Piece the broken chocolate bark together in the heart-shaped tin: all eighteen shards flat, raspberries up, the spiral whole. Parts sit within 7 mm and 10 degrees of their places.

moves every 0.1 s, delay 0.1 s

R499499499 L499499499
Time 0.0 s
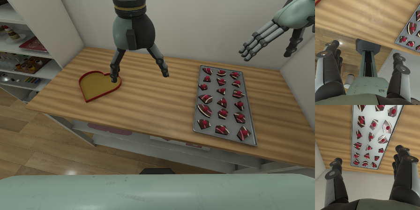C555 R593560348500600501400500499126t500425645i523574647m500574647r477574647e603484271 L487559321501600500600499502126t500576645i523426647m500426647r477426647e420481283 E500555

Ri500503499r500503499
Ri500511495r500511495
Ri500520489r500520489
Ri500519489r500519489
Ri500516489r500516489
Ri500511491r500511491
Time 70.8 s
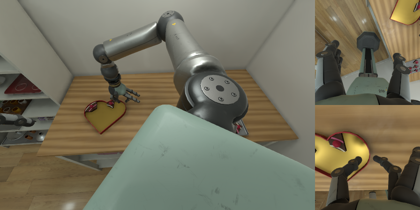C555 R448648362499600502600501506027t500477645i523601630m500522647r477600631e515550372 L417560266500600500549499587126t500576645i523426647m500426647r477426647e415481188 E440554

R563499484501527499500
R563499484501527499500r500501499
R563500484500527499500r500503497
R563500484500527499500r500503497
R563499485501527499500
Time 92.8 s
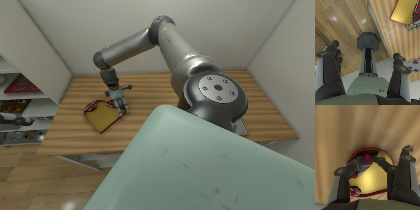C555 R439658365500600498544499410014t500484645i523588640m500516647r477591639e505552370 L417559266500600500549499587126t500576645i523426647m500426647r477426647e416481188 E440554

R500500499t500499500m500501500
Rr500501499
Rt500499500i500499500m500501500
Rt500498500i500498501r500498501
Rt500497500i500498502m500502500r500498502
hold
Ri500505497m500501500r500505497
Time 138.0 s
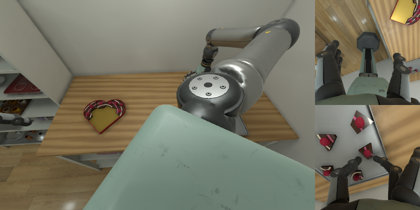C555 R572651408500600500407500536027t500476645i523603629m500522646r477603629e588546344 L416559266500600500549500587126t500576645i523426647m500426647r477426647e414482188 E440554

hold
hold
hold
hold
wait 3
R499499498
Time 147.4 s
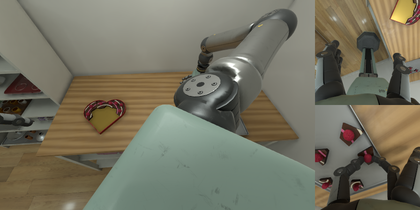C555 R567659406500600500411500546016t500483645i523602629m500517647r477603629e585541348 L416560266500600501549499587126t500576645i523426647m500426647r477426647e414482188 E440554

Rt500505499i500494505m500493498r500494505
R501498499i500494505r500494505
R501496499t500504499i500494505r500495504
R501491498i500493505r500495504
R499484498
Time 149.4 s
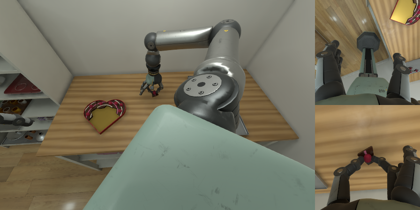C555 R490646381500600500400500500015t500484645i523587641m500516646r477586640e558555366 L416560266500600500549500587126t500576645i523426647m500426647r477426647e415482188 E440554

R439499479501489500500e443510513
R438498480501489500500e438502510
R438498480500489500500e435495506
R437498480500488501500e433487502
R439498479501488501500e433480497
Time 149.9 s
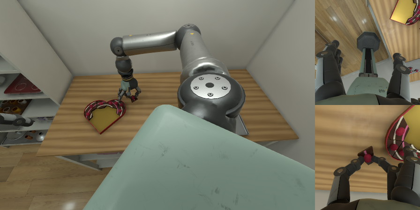C555 R456646370500600500402500479015t500484645i523587641m500516646r477586640e526559372 L417560266500600500549500587126t500576645i523426647m500426647r477426647e415482188 E440554

R441498481501489501500e435476490 Le498500502
R445499482500491501500e438475485 Le498500502
R454503485500492500500e448486484
R463506488501493500500
R476511491500495501500
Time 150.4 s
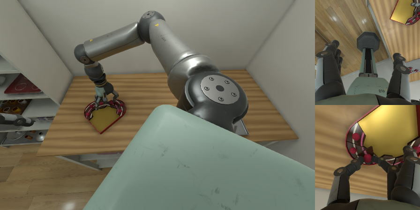C555 R425647360500600500408500460015t500484645i523587641m500516646r477586640e493548366 L417560266500600500549500587126t500576645i523426647m500426647r477426647e415482189 E440554

R486513494500497501500
R495510497
R499506499
R501503499
hold
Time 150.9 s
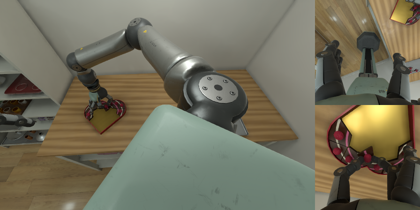C555 R418653357500600500411500455015t500484645i523587641m500516646r477586640e485552363 L417561266500600500549500587126t500576645i523426647m500426647r477426647e415482188 E440554

hold
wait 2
R500500499
R500501500
R500503500
R500504500
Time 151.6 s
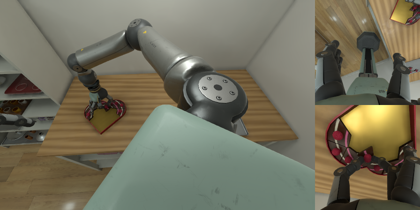C555 R418654358500600500411500455015t500484645i523587641m500516646r477586640e485552363 L417561266500600500549499587126t500576645i523426647m500426647r477426647e415482188 E440554

R500504500
R501504499
R501504499
R501505500
R500504501
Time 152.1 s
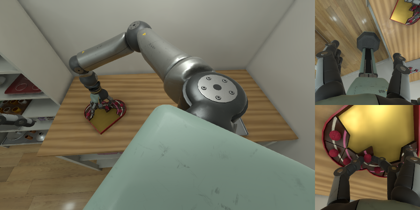C555 R417657358500600500410500455015t500484645i523587641m500516646r477586640e485554362 L417561266500600500549499587126t500576645i523426647m500426647r477426647e415482188 E440554

R500503501
R500502501t500502499m500497499
R500501500t500501500m500499500
R501500499t500499500m500501500
hold
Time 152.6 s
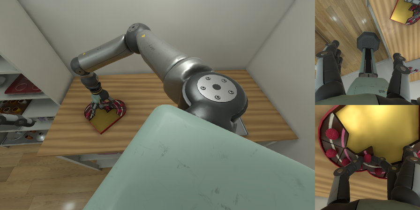C555 R417659359500600500411500455016t500483645i523587641m500517647r477586640e484555362 L417561266500600500549499587126t500576645i523426647m500426647r477426647e415482188 E440554

Rt500499500m500501500
R500499499t500498500m500501500
Rm500502500
Rt500498500i500503498m500501500r500503498
Ri500509494r500508495
R501494499i500511492r500509494
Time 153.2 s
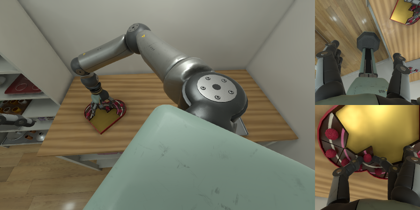C555 R417660359500600500410500455021t500481645i523588640m500519647r477587640e484555362 L417561266500600500549499587126t500576645i523426647m500426647r477426647e415482188 E440554

R501487499i500510492r500508495
R506479499t500497500i500507494m500502500r500506496
R516474499500502500500t500496500i500505496m500503500r500505496
R530476499500506500500r500505496
R548485499500509500500r500504497e542491516 Le499502502
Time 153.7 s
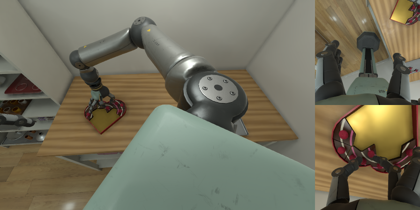C555 R422650359499600500410499457026t500477645i523602630m500521647r477599632e489551364 L417561266500600501549499587126t500576645i523426647m500426647r477426647e415482189 E440554

R560494499500511499500
R563498498499511499500r500501499
R564499497499512500500
R563500496500512500500
R563500494500511499500
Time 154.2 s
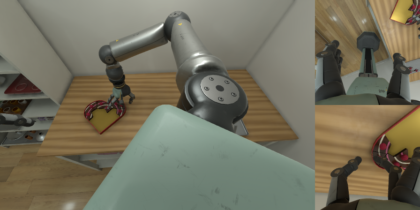C555 R454648359499600500403499477028t500476645i523602629m500522647r477602629e518550372 L417560266500600500549499587126t500576645i523426647m500426647r477426647e414482188 E440554

R564499493500511499500
R562499492500511500500
R562500491499511500500
R562500489499511499500
R562499487500511499500e563507470
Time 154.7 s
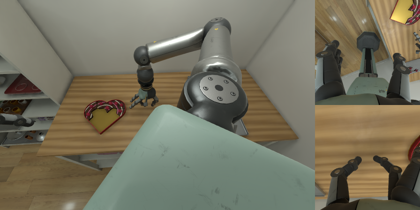C555 R488648356499600500400499498028t500476645i523602629m500522647r477602629e553553368 L417560266500600500549499587126t500576645i523426647m500426647r477426647e414482188 E440554

R561499485500511500500
R561500484499511500500e560498458
R560500484499510500500e553480455 Le501499502
R561500483500510499500e548470450
R560499482500510500500
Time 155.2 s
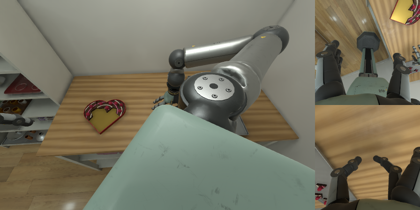C555 R522648349499600500402499519028t500476645i523602629m500522647r477602629e587551346 L416560266500600500549500587126t500576645i523426647m500426647r477426647e414482188 E440554

R559499481500510500500
R558499480500510500500e534482430
R558500478500510500500e524477431
R553500479500509500500e511466444
R543499484500507500500e499459466
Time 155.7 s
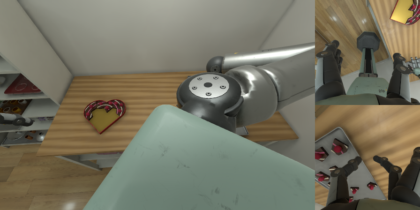C555 R554648339500600500407500537028t500476645i523602629m500522647r477602629e607537311 L416560266500600500549499587126t500576645i523426647m500426647r477426647e414482189 E440554

R537500487500506500500e488449488
R536500486500506500500e477442506
R543500484500508500500e470442514
R546500482501508500500e473458513
R544501483501507500500e482475511
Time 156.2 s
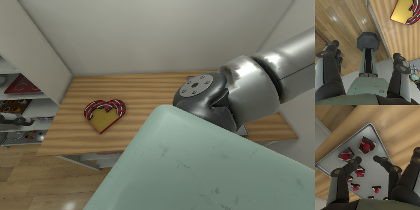C555 R577648332500600499413500549028t500476645i523602629m500522647r477602629e599510305 L416560266500600500549500587126t500576645i523426647m500426647r477426647e414482189 E440554

R536504486501506500500e490489512
R526507489500504500500e494499516
R516509493500502500500e496503517
R508508496e497505516
R502505498e497504512
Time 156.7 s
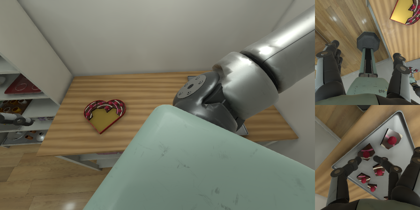C555 R592652326500600500417500555028t500476645i523602629m500522647r477602629e593504313 L416560266500600500549500587126t500576645i523426647m500426647r477426647e414482189 E440554

Re499502506
hold
hold
hold
hold
hold
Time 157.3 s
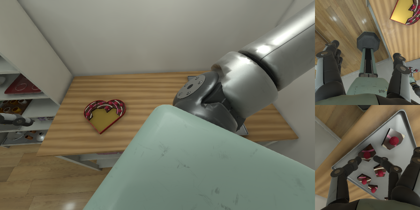C555 R592653326500600500417500555028t500476645i523602629m500522647r477602629e592505316 L416560266500600501549499587126t500576645i523426647m500426647r477426647e414482189 E440554

R500500499
R502503500e499503507
R503507502e498507513
R503510501e499510515
R501511500t500503500m500498500e500511514
R501509499t500506500m500494500e501509510
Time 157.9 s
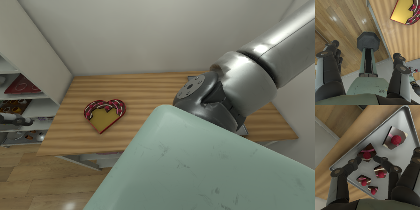C555 R593655327500600500417500555028t500476645i523602629m500522647r477602629e592508320 L416560266500600501549499587126t500576645i523426647m500426647r477426647e414482189 E440554

R501506499t500506500
R500503499t500506500m500494500
Rt500506500m500494500
R499501499t500506500m500499500
Rt500504498i500499501m500495498r500499501
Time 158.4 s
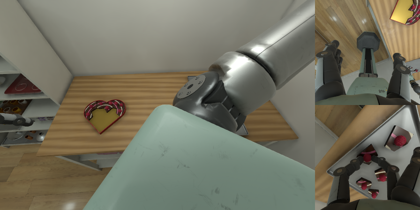C555 R593659327500600500417500555016t500482646i523602629m500516647r477602629e592511323 L416560266500600501549499587126t500576645i523426647m500426647r477426647e414482189 E440554

Rt500505497i500495504m500492496r500497503
Rt500504498i500494505r500495504
R500500499t500506498i500494505m500491497r500494505
R500499499i500494505r500494505
R500497499i500493505r500494505
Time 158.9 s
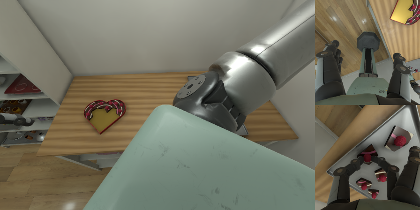C555 R593659327500600500417500555015t500483645i523597634m500516646r477598633e592511323 L416560266500600500549499587126t500576645i523426647m500426647r477426647e414482189 E440554

R500491499r500493505e493492504
R499484499e485485509
R492476502500498500500i500496502e475478514
R481471506501496500500i500496502r500497502e466474518
R464477510501491500500e466478520
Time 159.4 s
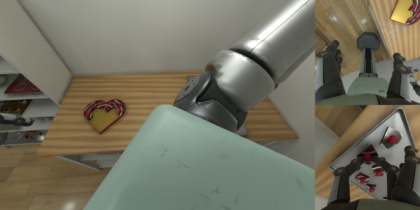C555 R590651328500600500415500553014t500483645i523588640m500516647r477590639e585504326 L416560266500600500549500587126t500576645i523426647m500426647r477426647e414482189 E440554

R448486514500487500500
R441495516500485500500
R444498515500485500500
R459499510500489501500
R477499505500494501500
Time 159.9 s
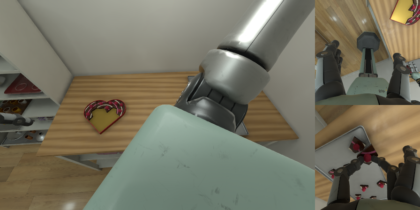C555 R562646335500600500405500531014t500483645i523587640m500516647r477588640e572498336 L416560266500600500549500587126t500576645i523426647m500426647r477426647e414482189 E440554

R485499503501496501500
R487500503501497500500e502504502
R487500503500497500500e509506498
R491499503e526510485
R495499500500499500500e538516475
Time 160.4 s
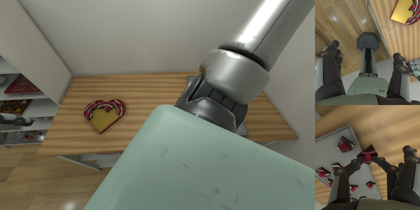C555 R554646338500600500403500525014t500483645i523587640m500516647r477588640e572500337 L416560266500600500549499587126t500576645i523426647m500426647r477426647e414482189 E440554

Re528514482
hold
hold
hold
hold
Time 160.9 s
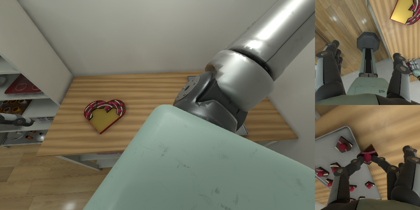C555 R553646338500600500403500524014t500483645i523587640m500516647r477588640e583504330 L416560266500600501549499587126t500576645i523426647m500426647r477426647e414482189 E440554

hold
Re504503497
Re512508491
R500500499e518513486
Re521516484
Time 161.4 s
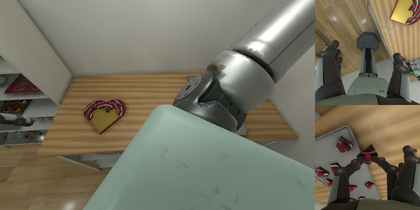C555 R553646338500600500403500524014t500483645i523587640m500516647r477588640e585506328 L416560266500600500549499587126t500576645i523426647m500426647r477426647e414482189 E440554

Re521517484
R500499498e520518484
Re519520484
Re517520485
R500500499499499500500e517521485
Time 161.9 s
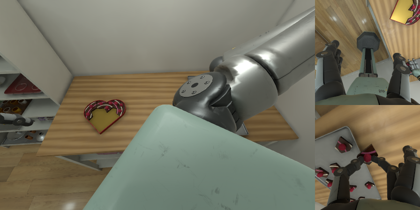C555 R553646338500600500403500524014t500483645i523587640m500516647r477588640e596515319 L416560266500600500549499587126t500576645i523426647m500426647r477426647e414482189 E440554

R500500499e516523486
R500499499500500500500e514524486
R499499499e514524485
Re510520489
hold
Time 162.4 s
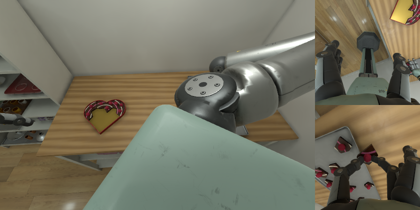C555 R553646338500600500403500524014t500483645i523587640m500516647r477588640e605528311 L416560266500600500549499587126t500576645i523426647m500426647r477426647e414482189 E440554

hold
hold
R493499502500498500500
R484498506500496500500
R473498510500494500500e491513532
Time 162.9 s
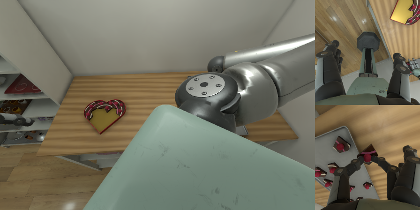C555 R551646339500600500402500522014t500483645i523587640m500516647r477588640e605530312 L416560266500600501549499587126t500576645i523426647m500426647r477426647e414482189 E440554

R463498514500491500500e485519544
R455499517500489500500e475521555
R451499518501489500500e467519558
R448499517501488500500e462520556
R447498514501488500500e459522551
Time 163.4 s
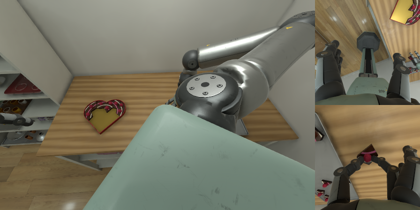C555 R528646347500600500400500504014t500483645i523587640m500516647r477588640e594539336 L416560266500600500549500587126t500576645i523426647m500426647r477426647e414482189 E440554

R447499512500488500500
R447499511500487500500
R448499512501487500500
R447499512501487500500
R446499512500487500500
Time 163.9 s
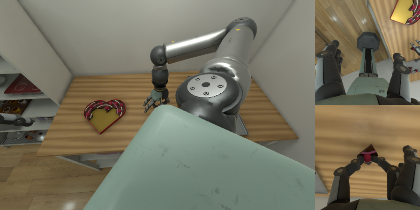C555 R499646354500600500402500480014t500483645i523587640m500516647r477588640e570550360 L416560266500600500549500587126t500576645i523426647m500426647r477426647e414482189 E440554

R446498511500487500500
R447498509501486500500
R447499507501486501500e447506513
R446499506500485501500e445496510
R446498506501485500500e442487507
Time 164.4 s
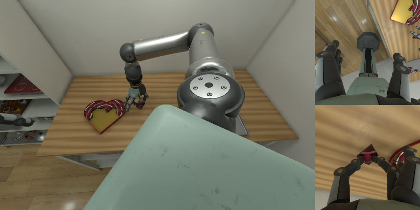C555 R469646359500600500410500456014t500483645i523587640m500516647r477588640e541558371 L417560266500600500549500587126t500576645i523426647m500426647r477426647e415482188 E440554

R446499503501484500500e441484503
R445498501500483501500e443481498
R445497498500483501500e442478493
R446498496501483501500e441478488
R447498494501482501500e442486483
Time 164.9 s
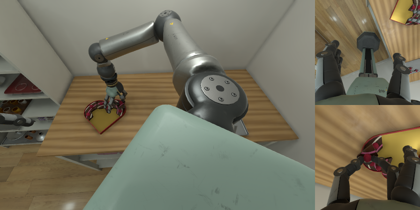C555 R438646360500600500429500430014t500483645i523587640m500516647r477588640e509549371 L417560266500600500549500587126t500576645i523426647m500426647r477426647e415482188 E440554

R447498492500482500500
R448498489500482500500
R449498487500482501500
R456502487501483501500
R464507488501486501500
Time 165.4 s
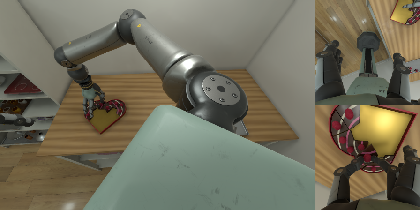C555 R410646355500600500457500410014t500483645i523587640m500516647r477588640e481545360 L417560266500600500549500587126t500576645i523426647m500426647r477426647e415482188 E440554

R475511491500490501500
R487513496500495501500
R495511498
R499506499
hold
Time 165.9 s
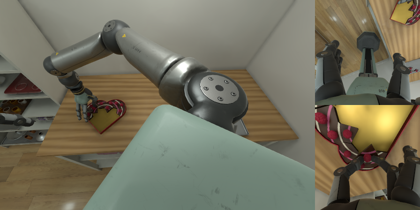C555 R400652352500600500469500405014t500483645i523587640m500516647r477588640e469549351 L417560266500600500549499587126t500576645i523426647m500426647r477426647e415482188 E440554

R502500499
R502499499500499500500
R501499499
hold
hold
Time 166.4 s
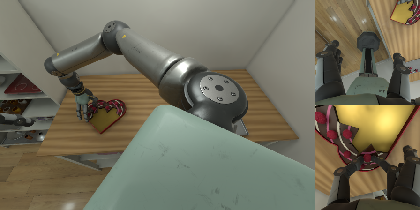C555 R400652352499600500469500405014t500483645i523587640m500516647r477588640e469549351 L417560266500600501549499587126t500576645i523426647m500426647r477426647e415482188 E440554

hold
hold
hold
R502499500
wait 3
R501500498
R501503498
R501504497
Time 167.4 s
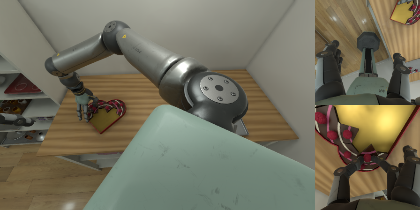C555 R400653352500600500469500405014t500483645i523587640m500516647r477588640e469550351 L417560266500600501549499587126t500576645i523426647m500426647r477426647e415482188 E440554

R501504498
R501504498499501500500
R501504499
R501504499500500500500
R501504499
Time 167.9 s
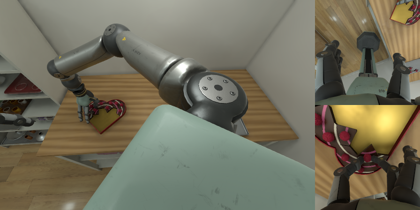C555 R401656351500600499469499405014t500483645i523587640m500516647r477588640e468552351 L417560266500600501549499587126t500576645i523426647m500426647r477426647e415482188 E440554

R500505499
R498504500
R498503500
R499502499t500503499m500496499
R500501499t500499500m500499500
